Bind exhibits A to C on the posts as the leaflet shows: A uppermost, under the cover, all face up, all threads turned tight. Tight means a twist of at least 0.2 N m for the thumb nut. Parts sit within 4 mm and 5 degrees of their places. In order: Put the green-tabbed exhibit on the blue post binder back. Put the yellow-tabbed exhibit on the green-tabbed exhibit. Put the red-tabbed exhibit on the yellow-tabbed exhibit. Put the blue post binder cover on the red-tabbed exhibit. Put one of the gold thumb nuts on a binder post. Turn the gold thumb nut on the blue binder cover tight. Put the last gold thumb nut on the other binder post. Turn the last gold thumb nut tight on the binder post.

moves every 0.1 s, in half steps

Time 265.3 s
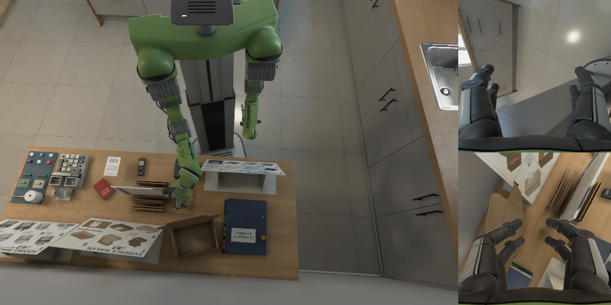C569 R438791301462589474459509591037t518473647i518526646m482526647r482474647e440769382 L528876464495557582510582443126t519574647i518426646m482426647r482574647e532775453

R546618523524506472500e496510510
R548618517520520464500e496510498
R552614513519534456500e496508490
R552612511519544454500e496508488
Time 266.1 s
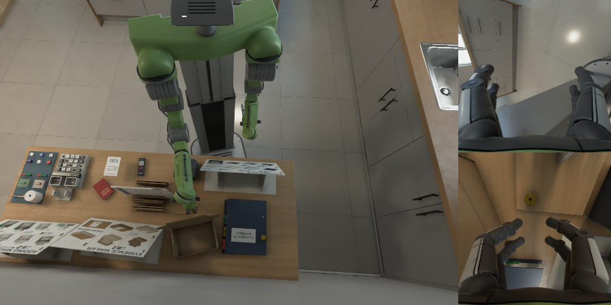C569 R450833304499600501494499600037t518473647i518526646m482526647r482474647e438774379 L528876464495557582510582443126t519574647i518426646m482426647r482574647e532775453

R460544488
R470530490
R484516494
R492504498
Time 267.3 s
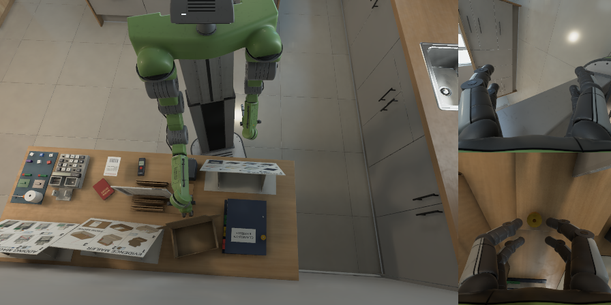C569 R443847301500600500494500600037t518473647i518526646m482526647r482474647e437775378 L528876464495557582510582443126t519574647i518426646m482426647r482574647e532774452

R500518500
R500514500
hold
hold
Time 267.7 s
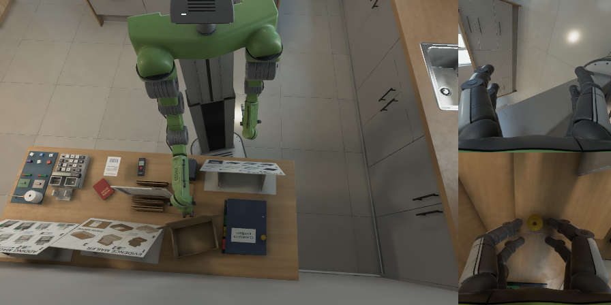C569 R443850301500600500494500600037t518473647i518526646m482526647r482474647e437776377 L528876464495557582510582443126t519574647i518426646m482426647r482574647e532774452

hold
Rt500506500i500495500m500495500r500506500
Rt500511500i500490500m500490500r500510500
Rt500504499i500494499m500494499r500506499
Rt500502500i500499500m500499500r500502500
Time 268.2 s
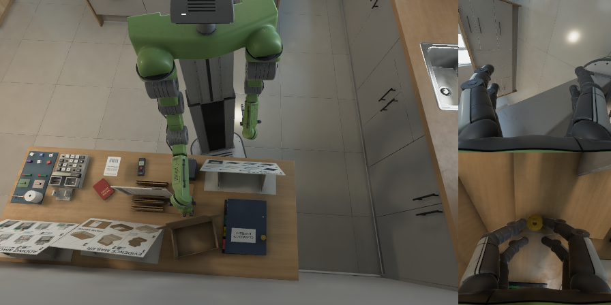C569 R443850301500600500494500600024t518481647i518520646m482519646r482481647e437776377 L528876464495557582510582443126t519574647i518426646m482426647r482574647e532774452

Rt500501500m500497500r500503500
Rt500507498i500492498m500492498r500508498
Rt500513495i500483494m500483494r500517493
Rt500516493i500476490m500479490r500521490
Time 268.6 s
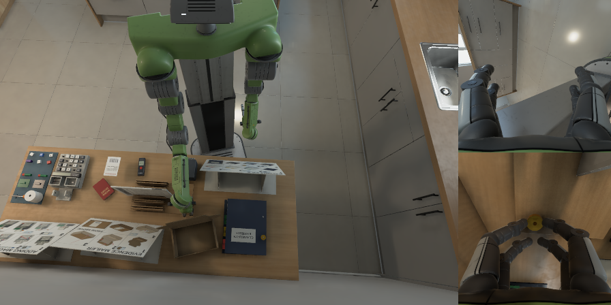C569 R443850301500600500494500600020t518483646i518519646m482509643r482492643e437776377 L528876464495557582510582443126t519574647i518426646m482426647r482574647e532774452

Ri500478491m500485493
Rt500516494i500477491m500490496r500510496
hold
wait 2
R500484500t500514494i500479491m500492496r500508496
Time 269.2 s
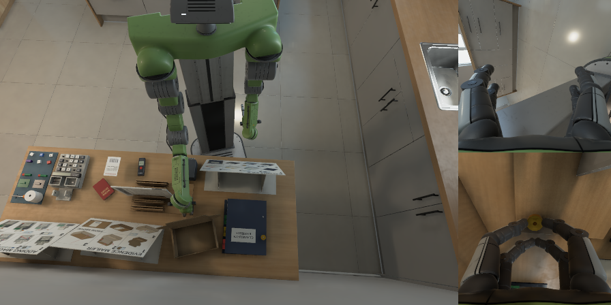C569 R443850301500600500494500600019t518483646i518519646m482506642r482495642e437776377 L528876464495557582510582443126t519574647i518426646m482426647r482574647e532774452

R500464502t500513495i500480492m500493497r500507497
R502440502498498502500i500481493m500494497r500506497
R506422504498496504500
R516400504492492512500t500512496i500482494m500495498r500505498
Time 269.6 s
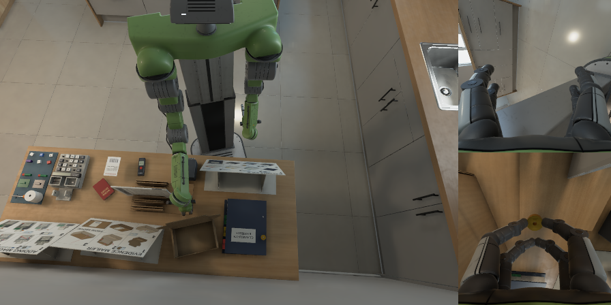C569 R443841301499600498493502600020t518483646i518519646m482506642r482494642e437774379 L528876464495557582510582443126t519574647i518426646m482426647r482574647e532774452

R524382508488488522500
R530374510484486528500i500483494
R530374508482484530500t500511496i500484494m500496499r500503499
R526376502482482532500t500510496i500486495m500498499r500502499
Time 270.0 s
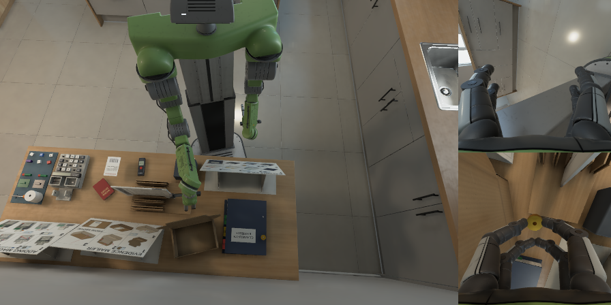C569 R449813303482597485482512598020t518483647i518519646m482507643r482494642e439771384 L528876464495557582510582443126t519574647i518426646m482426647r482574647e532774452

R520374496482482532500t500508497i500488496m500499500r500501500
R514374488480480534500i500489496m500501500r500499500
R508374484478480536500t500507497i500490496m500501500
R504374480476480538500m500501500r500499500
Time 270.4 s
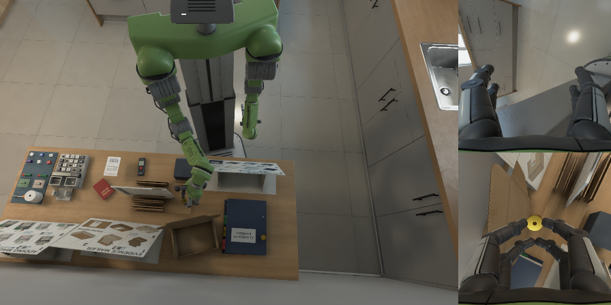C569 R451790301465589469467519592020t518482647i518519646m482508643r482493643e443767382 L528876464495557582510582443126t519574647i518426646m482426647r482574647e532774452

R500378480478480538500t500508497i500489496m500499500e528498478 Le500500498
R500400482482484532500t500511496i500485494m500495498r500504498
R500428488486488524500t500513495i500481493m500492496r500508497
R498462494
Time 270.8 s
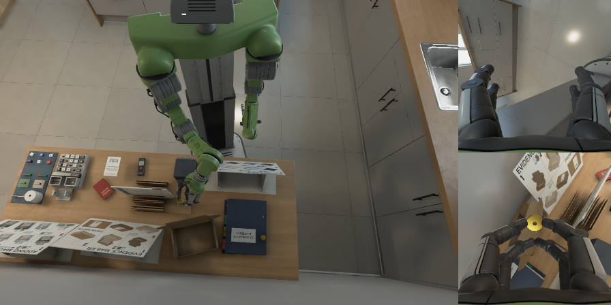C569 R451766296450571451450523583020t518483646i518519646m482506643r482494642e447766379 L528876464495557582510582443126t519574647i518426646m482426647r482574647e532774452

R498486498t500514495i500481493m500493497
R498498500498500502500t500513496i500482494m500494498
Rt500512496i500483494m500495498r500505498
Rt500511496i500484495m500496499r500504499
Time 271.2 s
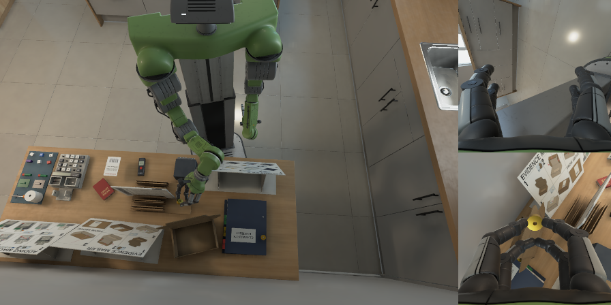C569 R451764296449570449448523583020t518483647i518519646m482506643r482494643e448766378 L528876464495557582510582443126t519574647i518426646m482426647r482574647e532774452

Rt500508497i500488496m500501500r500500501
Rt500506498i500490497m500502501r500498501 B499502500
Rt500505498i500492497m500504501r500496501 B498507500
Rt500504498i500493498m500504501r500495501 B497512500
